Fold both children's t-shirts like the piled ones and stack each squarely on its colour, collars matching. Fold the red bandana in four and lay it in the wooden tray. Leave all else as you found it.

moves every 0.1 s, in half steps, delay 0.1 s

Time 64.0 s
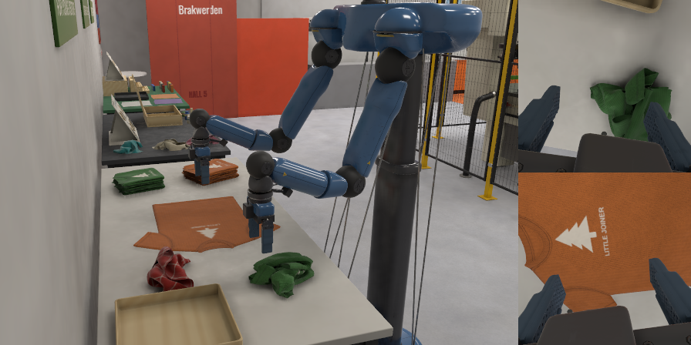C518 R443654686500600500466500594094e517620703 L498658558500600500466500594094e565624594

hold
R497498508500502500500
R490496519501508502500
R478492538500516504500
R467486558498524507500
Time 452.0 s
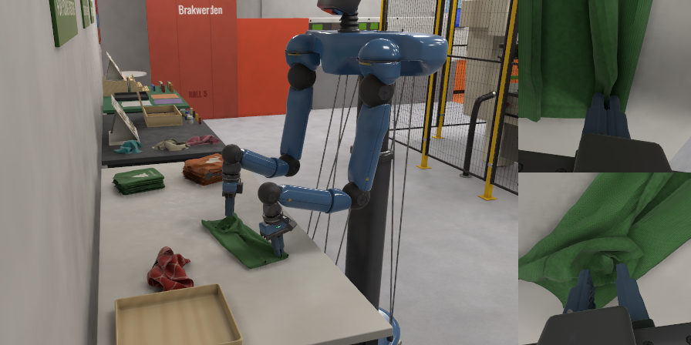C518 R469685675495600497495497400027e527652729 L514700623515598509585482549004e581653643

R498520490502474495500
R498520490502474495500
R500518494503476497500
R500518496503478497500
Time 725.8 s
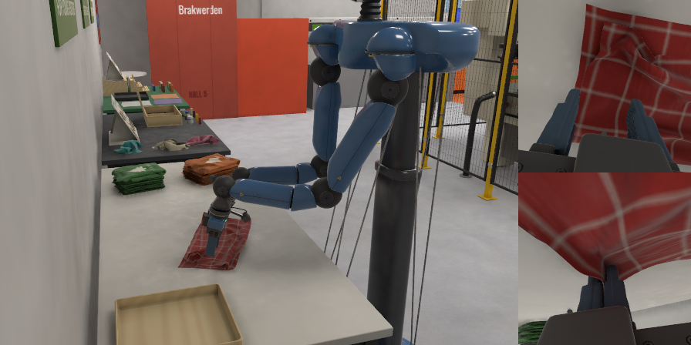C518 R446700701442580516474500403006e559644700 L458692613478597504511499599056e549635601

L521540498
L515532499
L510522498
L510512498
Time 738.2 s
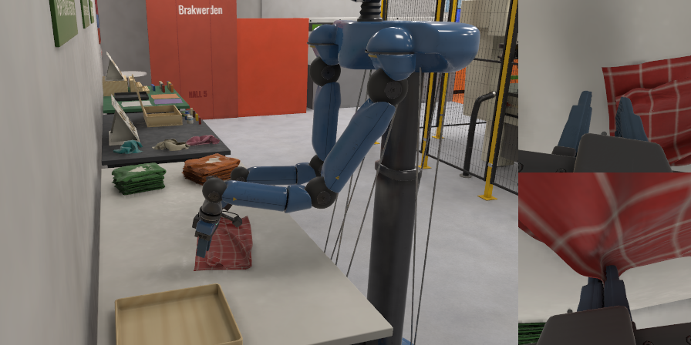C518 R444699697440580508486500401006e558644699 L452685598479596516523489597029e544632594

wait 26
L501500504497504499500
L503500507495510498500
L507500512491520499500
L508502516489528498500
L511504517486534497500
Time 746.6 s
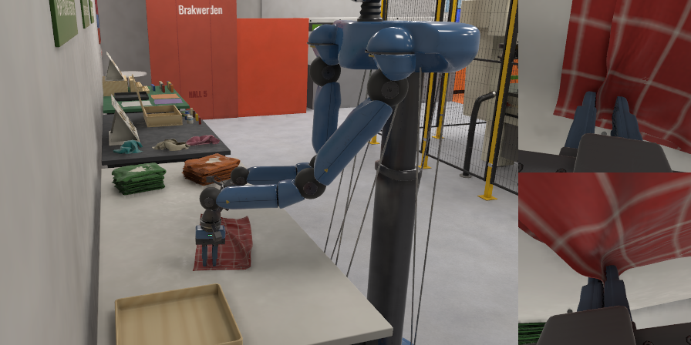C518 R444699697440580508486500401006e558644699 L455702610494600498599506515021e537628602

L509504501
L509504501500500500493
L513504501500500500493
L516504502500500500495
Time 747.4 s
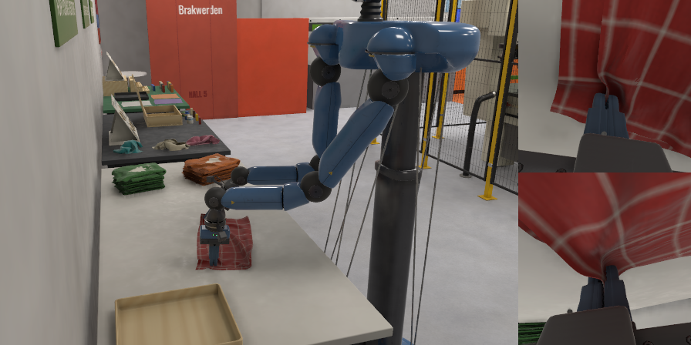C518 R444699697440580508486500401006e558644699 L459702610493600499599507515002e541630602

hold
hold
L500496500
L502492499
L499488498
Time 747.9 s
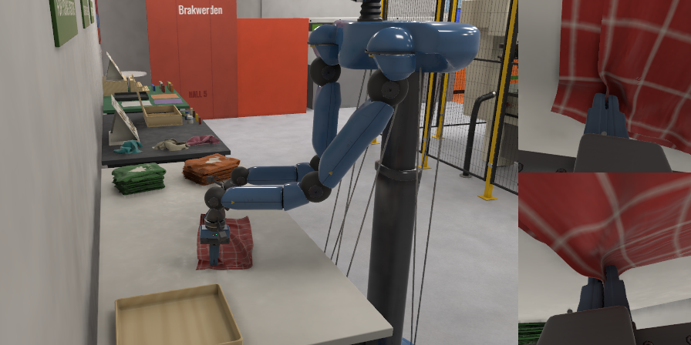C518 R444699697440580508486500401006e558644699 L459702610493600499599507515002e541631602

L499486498
L498484501
L500486500
L500492500
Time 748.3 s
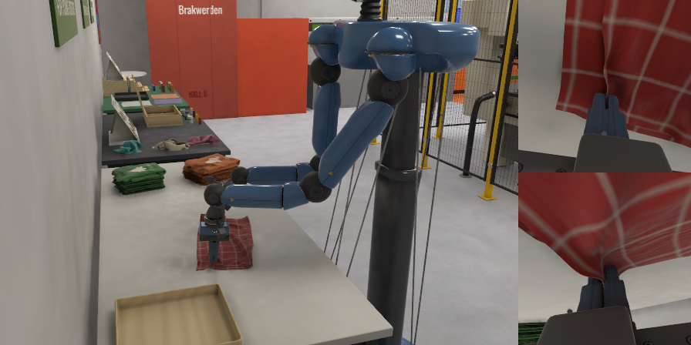C518 R444699697440580508486500401006e558644699 L459699610493600499599507515002e541631602

hold
hold
L497496499
L493494498499502503500
L489492498500504506500
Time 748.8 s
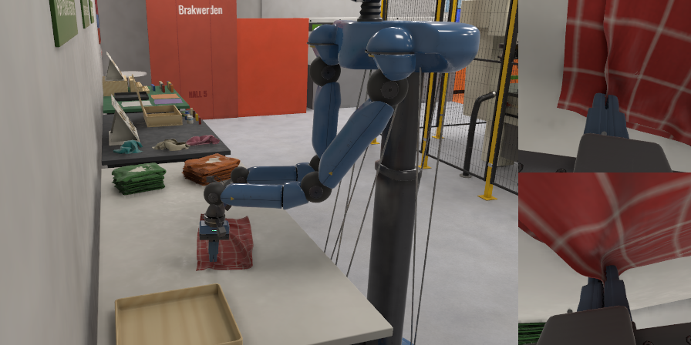C518 R444699697440580508486500401006e558644699 L458698610493600499599507515002e541631602

L486492497499504509500
L483494496499502509500
L483494496500504511500
L481496496500504511500
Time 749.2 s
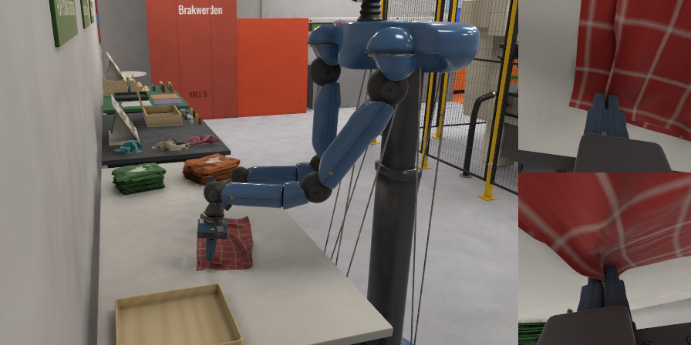C518 R444699697440580508486500401006e558644699 L455696609488599498598512513002e542631602

L481500496497504510500
L480504497498504511500
L480508497500504511500
L481510496499502509500
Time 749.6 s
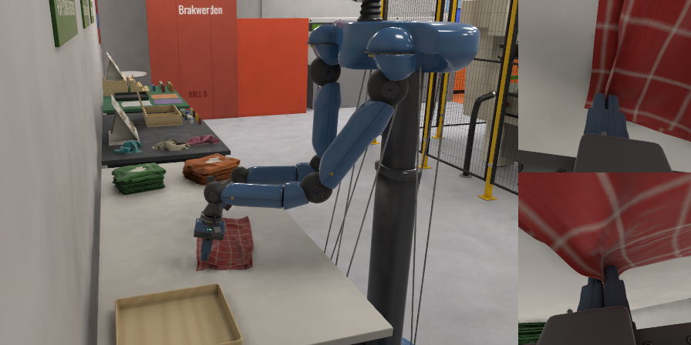C518 R444699697440580508486500401006e558644699 L451696609480598498597520509002e542631601

L481510496499502509500
L486510497499502509500
L490506497
L497504499
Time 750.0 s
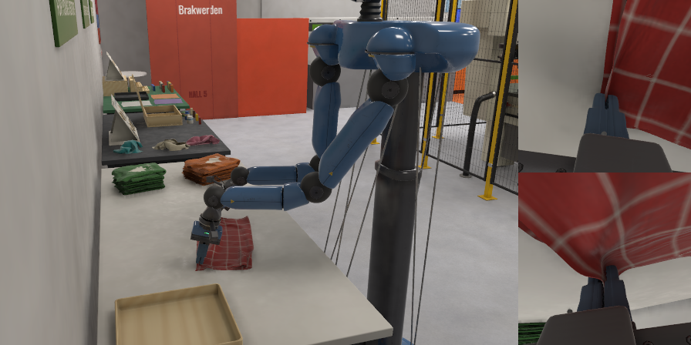C518 R444699697440580508486500401006e558644699 L447699608473596498596527507002e541631601

hold
hold
R498500501 L499502498
L500504496
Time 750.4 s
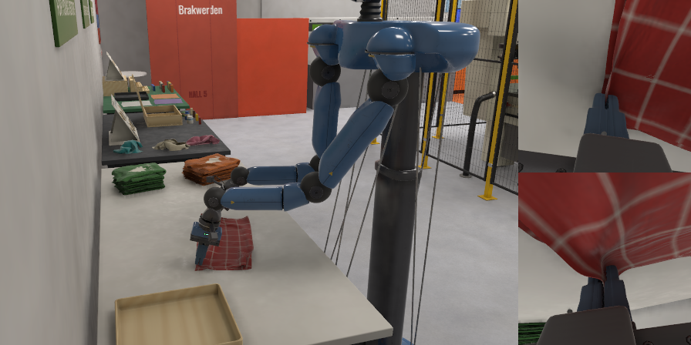C518 R444699697440580508487500401006e558644699 L447699608473596498596527507002e541631601

R499500503 L498504494
R501500502500500500508 L497502497500502500512
R499500503 L495498498
R500500504500500500512 L493498498500500500516
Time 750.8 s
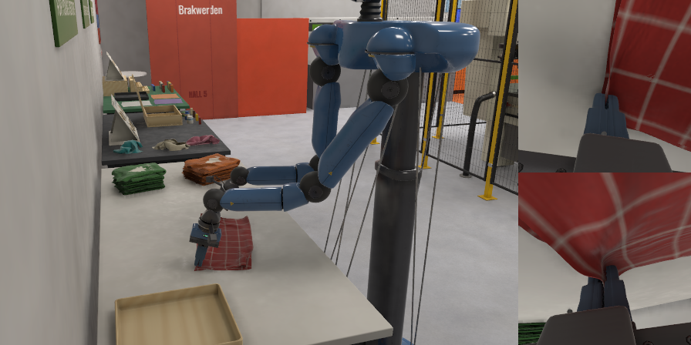C518 R444700698440580508486500401006e558644699 L446700607473596498596527507002e541630601

R501498508 L491498499
R500498511 L491498499
R499500513 L489500500
R498500518 L487500499
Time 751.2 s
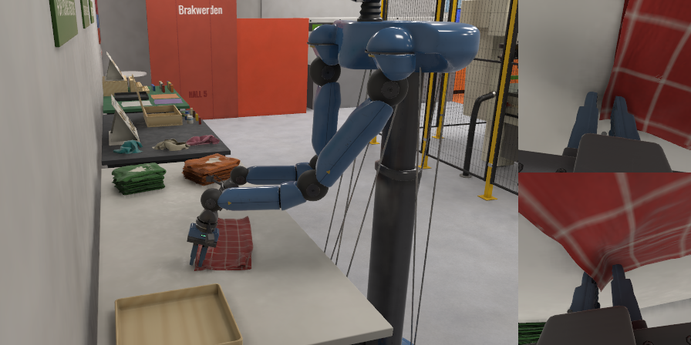C518 R444699700440580508487500401018e558644699 L444700606473596498596527507018e539629601

R500500522 L482498498
R500498522 L483496500
R500496523 L483490500
R500492522 L487486499
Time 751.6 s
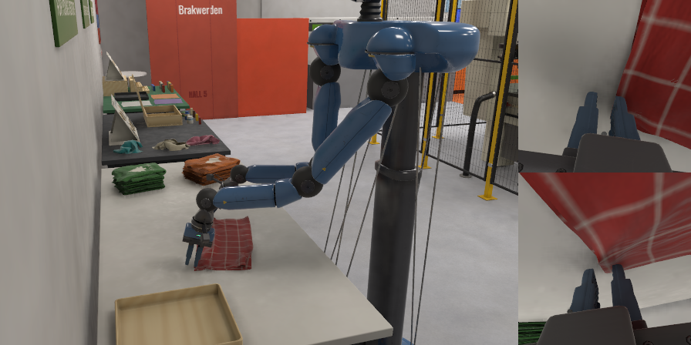C518 R443699704440580508487500401018e558644699 L440699606473596498596527507018e535626601

R499490513500504500500 L492480501
R500486504501506497500 L498474505500500500503
R503480501500510496500 L503464507500498500500
R503474501499514496500 L504456511500496500500
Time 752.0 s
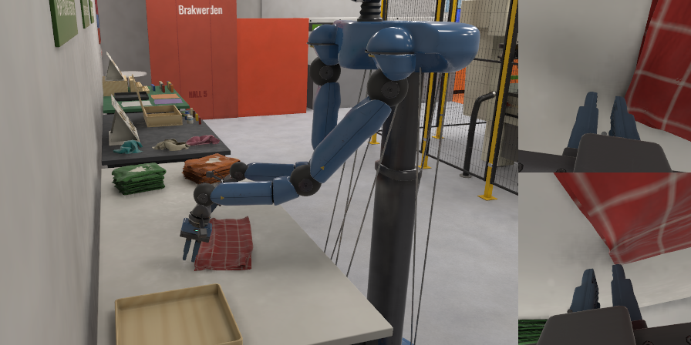C518 R443697707442581510483500401018e557644699 L439695607473596498596527507018e533625601

R503472503498518494500 L508460516500490500500
R503472503499518492503 L512468519501482497504
R503474501496514491500 L517476521503478497500
R504476499494512490500 L519476523501478497500
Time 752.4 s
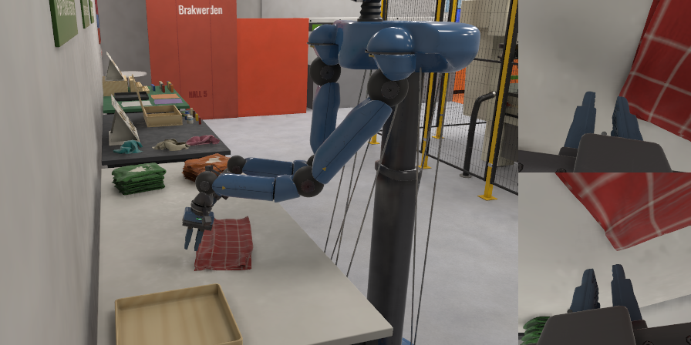C518 R444691707447583516471500404018e555644699 L441686611474596496595526517022e535627603

R507478495491510488500 L525478525500478496500
R509478490489508487500 L529478530503478497500
R510478487489508487500 L535482529501478497500
R513480484489508487503 L540482532501478497503
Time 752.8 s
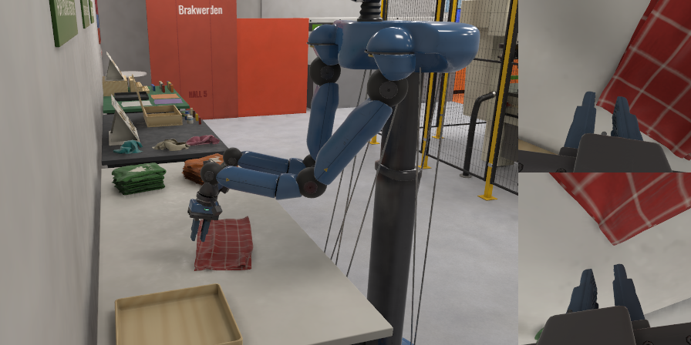C518 R445686706456589513464496407021e551644699 L447682616477597493591524533022e538628605

R515482479489506487500 L543482533501478497500
R517480476486506486500 L546486536502478495504
R520482473488508485500 L549486539502478495500
R521482471489508487500 L554488541501478497500
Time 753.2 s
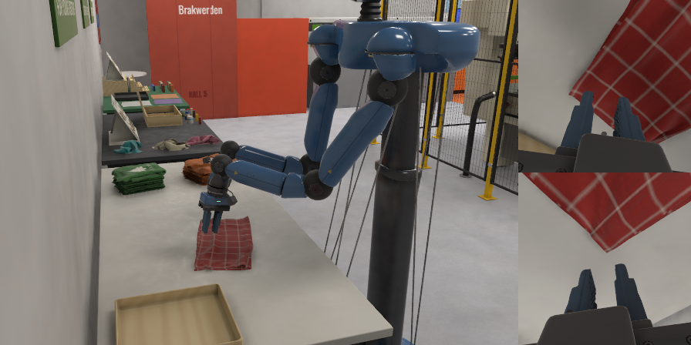C518 R449682701466594507458491410024e548644699 L456678624480598491585522548026e544631608

R521482466489508487500 L560488543501478497500
R524484463488506485503 L563490546501480497500
R528486461488506485500 L566490548501480497500
R527486459489508487504 L571492550503478497503
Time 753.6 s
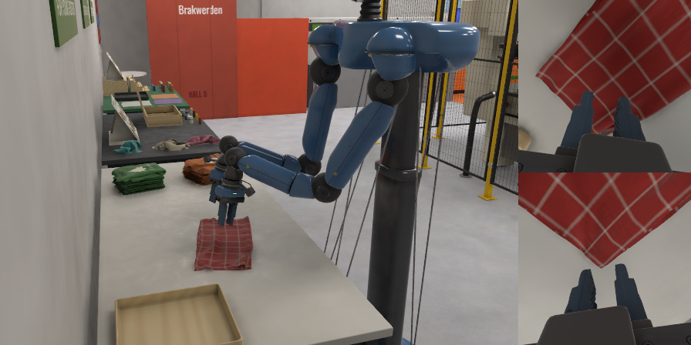C518 R454678693476597500452488413024e545643699 L470676634483598489576520562026e551634611

R528486455489508487500 L576494552502478495500
R529488452486508486505 L579496555502478495504
R530490454487506488500 L579498555501478497500
R528490457489506489500 L576498552501480497500
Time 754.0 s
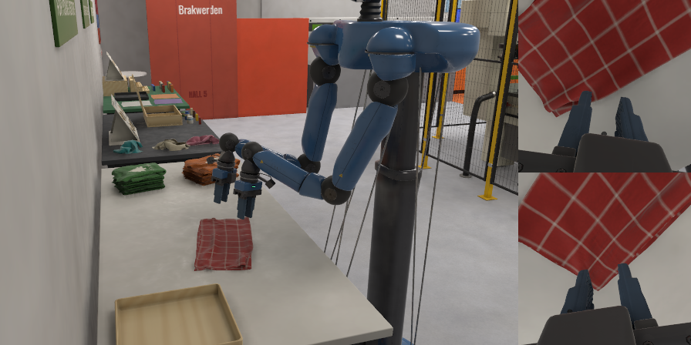C518 R460676683485599492446485417030e544643698 L486674646488598488565517574030e559637613

R523494465492504490500 L559498542501486497500
R515496477495502493500 L538500526501492497500
R506498489497502497500 L518502512501496497500
L505500502
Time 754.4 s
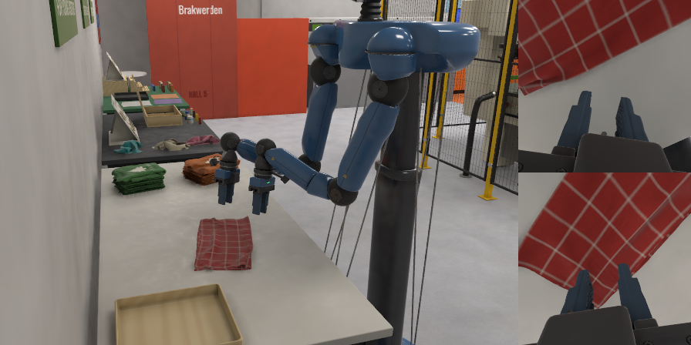C518 R465674677490599488443485419030e545643697 L498674653490599487558516580030e564639615

R500500500
R500500500
hold
B499498502
B498493506
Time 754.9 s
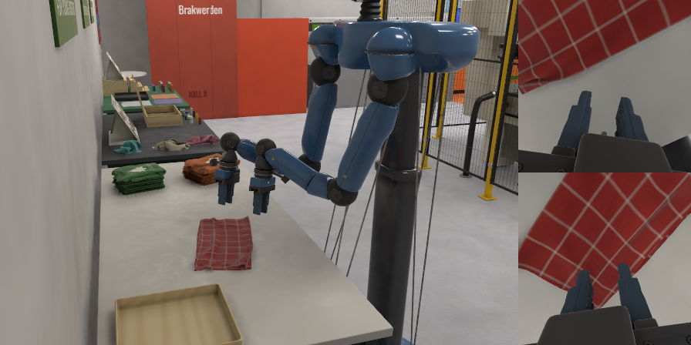C518 R465674677490599488442484420030e545643697 L498674653491599487558516580030e564639615

B496488510
L500500504 B495484514
B494480517
B493475521
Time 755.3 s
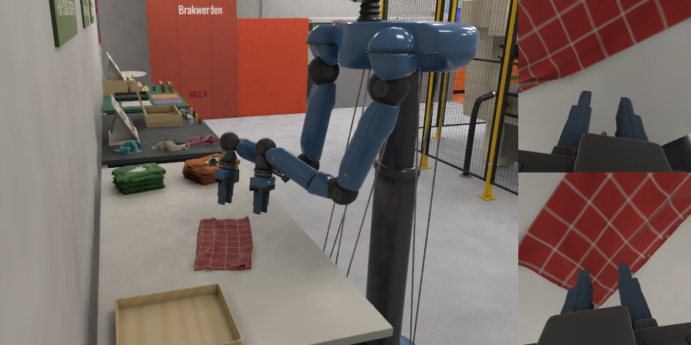C518 R464674678491599487445484418030e544643701 L498674655491599487555516582030e566639619

B491471525
B490468528
B489464531
B488461534
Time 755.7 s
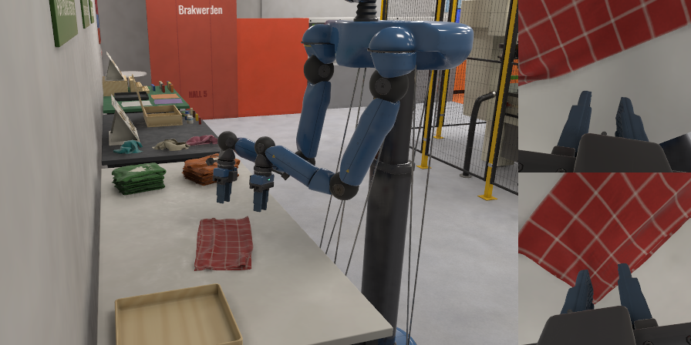C518 R463674681492599487451484414030e540643710 L498674661492599486549516586030e568639630

B487458536
B487456538
B487454540
B486452542
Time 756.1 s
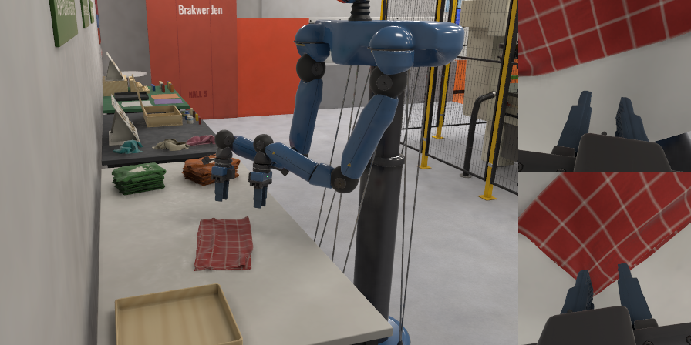C518 R460674686493599486461484409030e534643723 L497674670494599486540516590030e570639646

B486451542
B486450542
B486450543
B486451543
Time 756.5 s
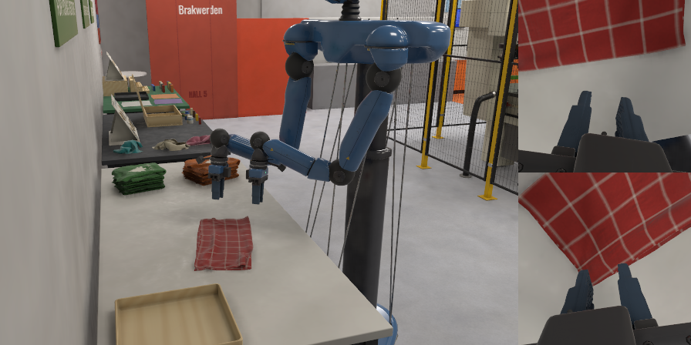C518 R456674691495599485472484405030e524643737 L495674680496599485528516595030e571639666

B486452542
B486453541
B487454539
B487456538
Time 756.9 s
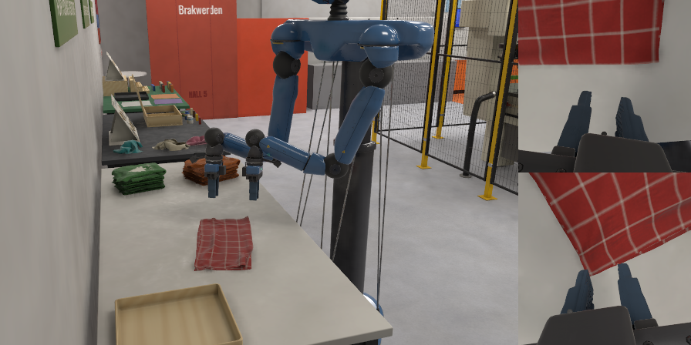C518 R452674695497599485485484402030e514643750 L492674689498599484515516598030e569639685

B488459536
B488462533
B489465530
B490469527
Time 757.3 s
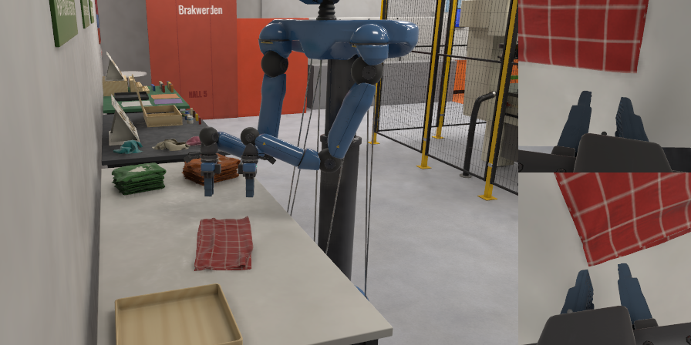C518 R447674699499599484496484401030e503643759 L487674697499599484504516599030e565639701

B492473523
B493477520
B494481517
B495485513
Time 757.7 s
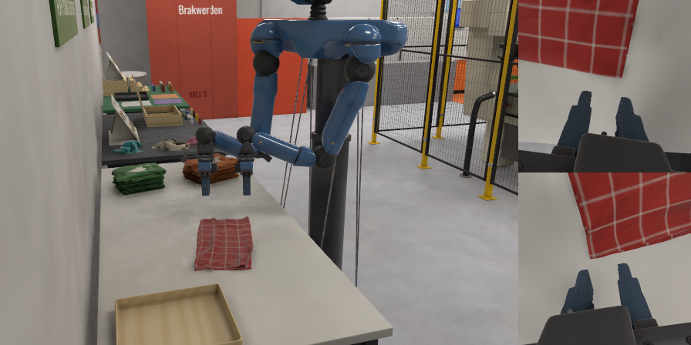C518 R444674701500599484503484401030e495643765 L484674702501599484497516599030e561639712

B497490508
B499495504
hold
hold
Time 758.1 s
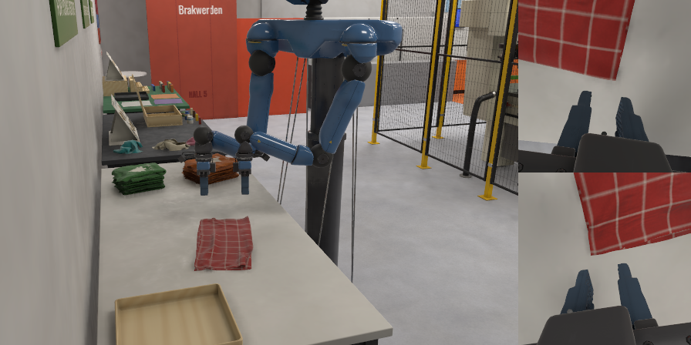C518 R443674702500599484506484401030e492643767 L483674704501599484494516599030e559639716

hold
hold
hold
hold
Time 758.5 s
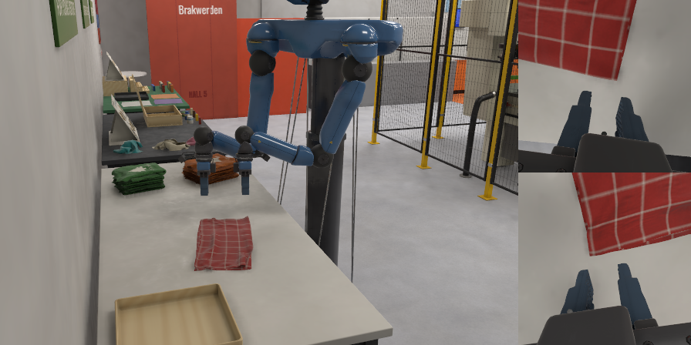C518 R443674701500599484506484401030e492643767 L483674704501599484494516599030e559639716

R500510500e500510500 L500510500e500510500
R500526500e500528500 L500526500e500528500
R502540499e500540500 L502542499e500540500
R500546500e501542502 L500546500e502542499
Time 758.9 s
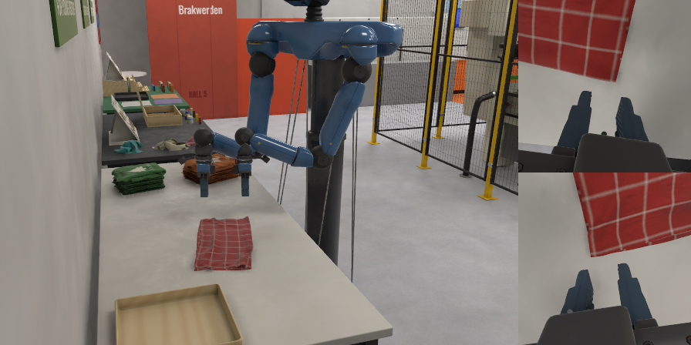C518 R443677701500599484506484401030e492646768 L483677704501599484494516599030e559642716

R500546500e501540502 L500544500e502540499
R500536500e499540498 L500534500e498540501
R500518500e497528499 L500518500e497528499
hold
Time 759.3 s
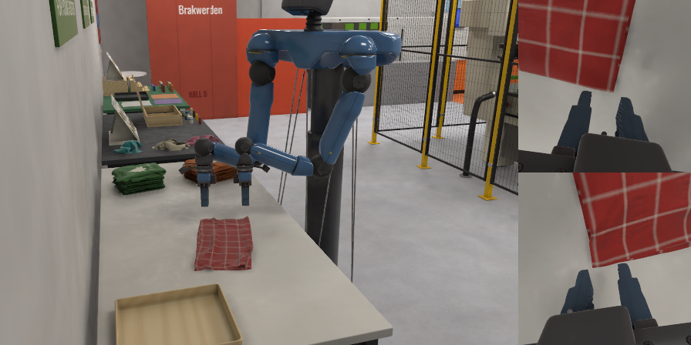C518 R443687701500599484506484401030e492655768 L483687704501599484494516599030e560651716

hold
hold
hold
R502506499502500499500 L497506499502500499500
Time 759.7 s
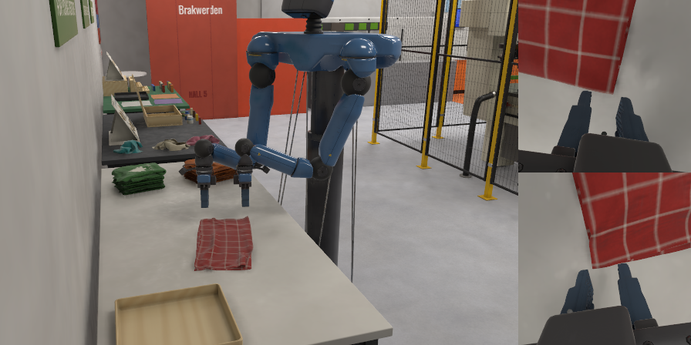C518 R443687701500599484506484401030e492656767 L483687704501599484494516599030e559652716

R502512499504500500500 L497514497504500500500
R502522499506500500500 L493522494504500500500
R502530499508500499500 L491528493507500502500
R502532499509500501500 L492532495509500501500
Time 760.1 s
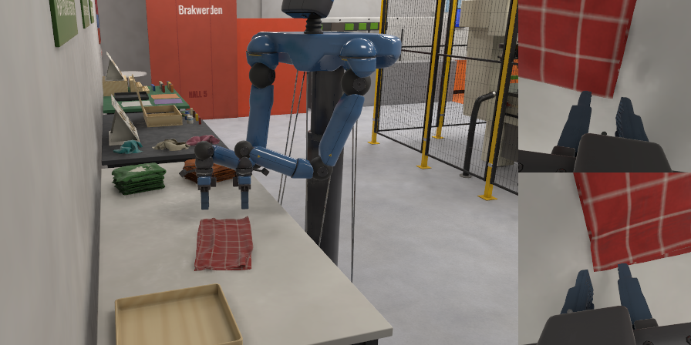C518 R443690701501599487506487401030e492656767 L482690703501599487494513599030e559652715

R503532501507500502500 L495534498509500501500
R503532501504500500500 L497532499
R501532502 L500532500503500501500
R500524500 L500526500
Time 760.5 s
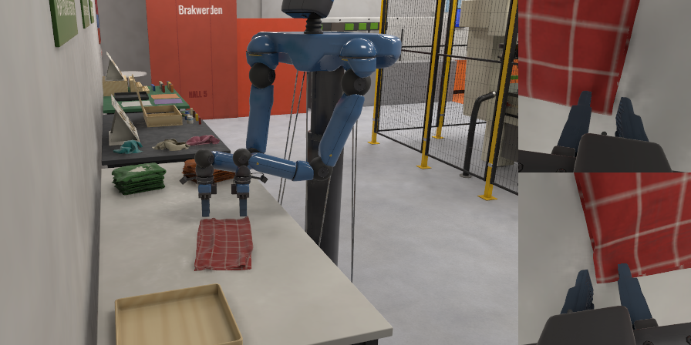C518 R443698701500600493506493400030e492656767 L481697702501600492494508600030e559652714

R500514500 L500516500
R500506500 L500506500
hold
hold
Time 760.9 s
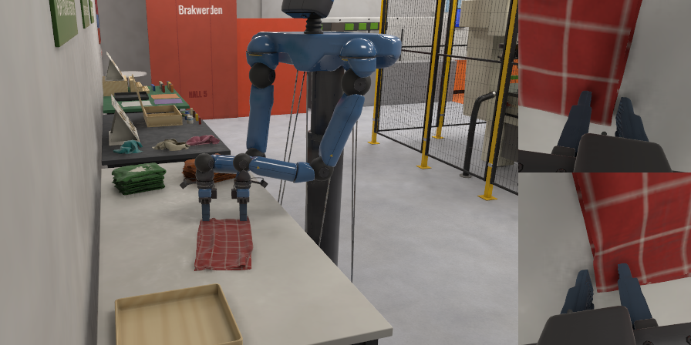C518 R443701701500600493506493400030e492656767 L481701702500600493494507600030e560652714

hold
R500500500 L500502500
R500504500 L500504500
R500506500 L502504499
R500506500 L502504499
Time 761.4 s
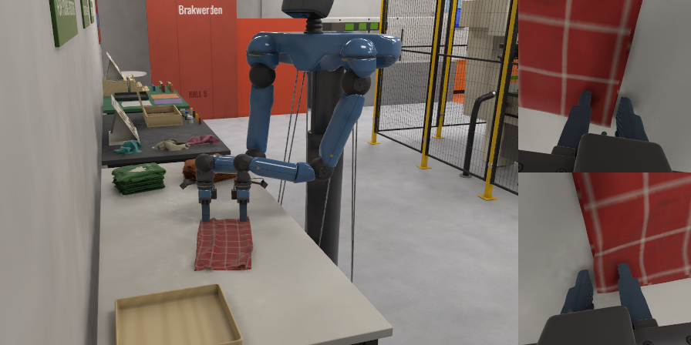C518 R443702701500600493506493400030e493656767 L481702702500600493494507600030e560652714

R500506500 L500504500
R500506500 L500504500
R500506500 L500506500
hold
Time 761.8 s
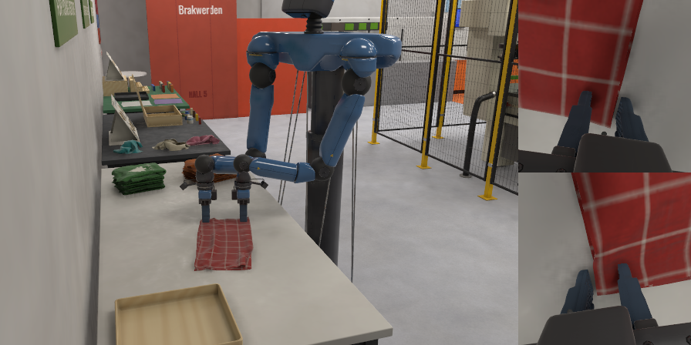C518 R443703701500600493506493400030e492656767 L481702702500600493494507600030e560652714

R501506497500500500496 L499506498499500498497
R500506496 L500506496
R500506494499500498491 L500504494500500500491
R500506489 L501504491
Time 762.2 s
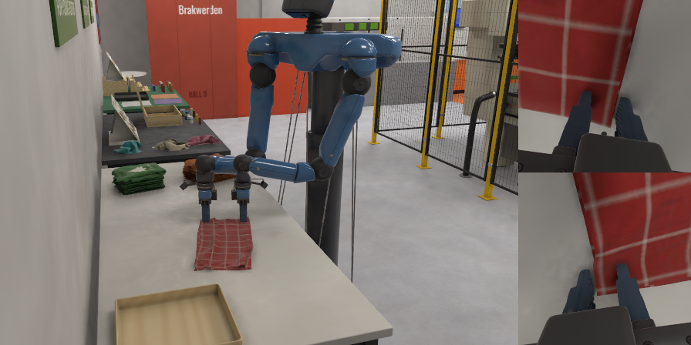C518 R443703702500600493506493400022e492656767 L481702702500600493495507600023e560652714

R500504489498500501492 L500504489500500500493
R501504487 L500504489
R501504487500500500492 L499506487498500501492
R502504484499500498492 L501504485497498499492
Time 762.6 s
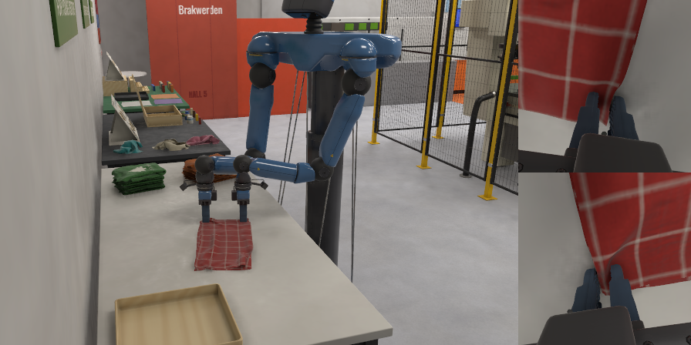C518 R444703699500600493506493400010e492656766 L481702700500600493494507600011e560652714

R501504487 L503504486
R500504494500500500495 L502504493500500500500
hold
L501506497
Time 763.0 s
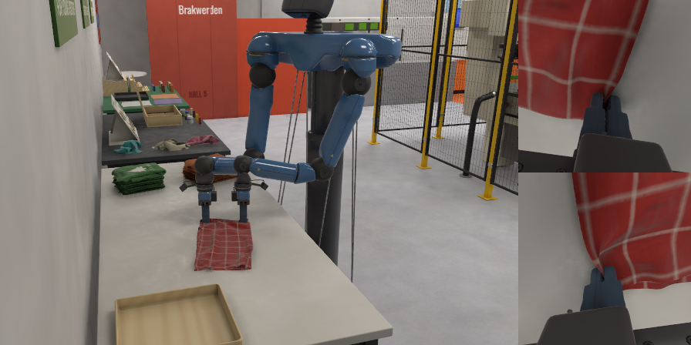C518 R444703697500600493506493400002e491656764 L481702698500600492494508600006e560652713

hold
hold
R500494500
R500488500499500498512
R499488503
